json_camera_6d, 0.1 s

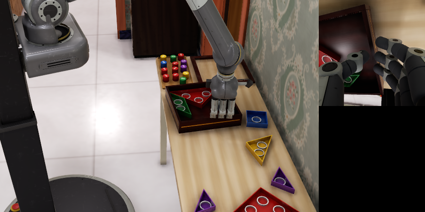R 234 15 1707, 1 69 72, -5 72 -69, 9, tips 0 -17 176, 30 15 178, 0 15 178, -30 15 178. Base. Camera 1814, 0 -80 -60
{"arm": {"position": [0.234, 0.015, 1.707], "rotation": [0.999, 0.034, -0.041, -0.053, 0.719, -0.693], "gripper": 0.009, "thumb": [0.000, -0.017, 0.176], "index": [0.030, 0.015, 0.178], "middle": [0.000, 0.015, 0.178], "ring": [-0.030, 0.015, 0.178]}, "base": [0.000, 0.000, 0.000]}

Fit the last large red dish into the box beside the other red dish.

{"arm": {"position": [0.242, 0.044, 1.668], "rotation": [0.940, 0.203, -0.276, -0.337, 0.691, -0.640], "gripper": 0.008, "thumb": [0.000, -0.017, 0.175], "index": [0.030, 0.015, 0.178], "middle": [0.000, 0.015, 0.178], "ring": [-0.030, 0.015, 0.178]}, "base": [0.000, 0.000, 0.000]}
